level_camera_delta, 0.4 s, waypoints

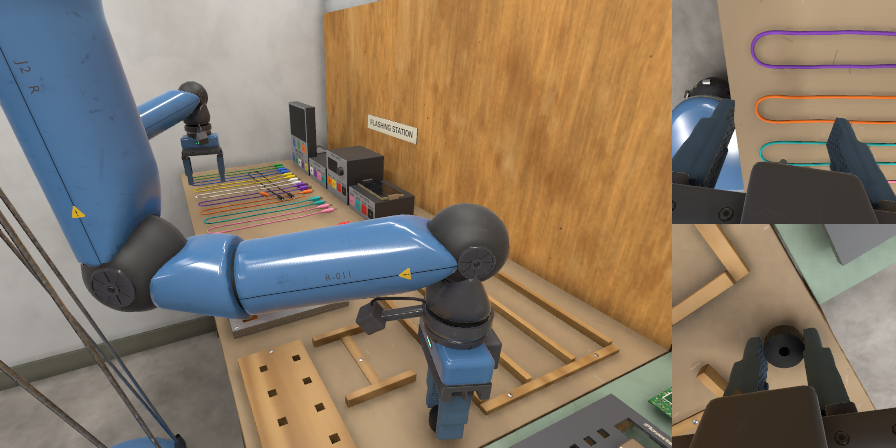R 118 391 316, 1 100 0, 5 0 -100, 32. L -375 328 1044, 0 100 0, 97 0 23, 76. Base. Camera 405, -1 42 91, 100 2 0

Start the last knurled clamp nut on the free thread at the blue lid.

R501499499501500501486 L500500501 B501500500
